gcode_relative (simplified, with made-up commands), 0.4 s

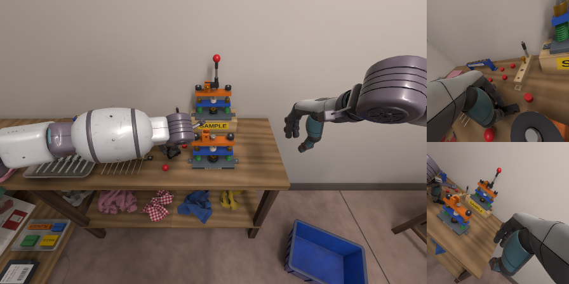R 586 -250 245, 0 0 -100, 99 17 0, 37, tips 21 30 153, 33 87 154, 9 87 155. L 715 185 47, 4 6 -100, -64 -76 -7, 5, tips 22 -44 153, 34 -70 154, 9 -68 154. Base. Head 0 46. Camera 214 0 620, 69 0 -72, 0 -100 0

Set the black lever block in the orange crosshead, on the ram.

T1 G91 G1 X0.0 Y0.0 Z0.0 A0.0 B0.0 C0.0 S37.1
T2 G91 G1 X0.0 Y0.0 Z11.8 A0.0 B0.0 C-1.0 S0.0
T2 M100 (thumb) 0.1 -1.2 0.3
T2 M100 (index) -0.8 1.4 -0.5
T2 M100 (middle) -0.1 1.8 0.3
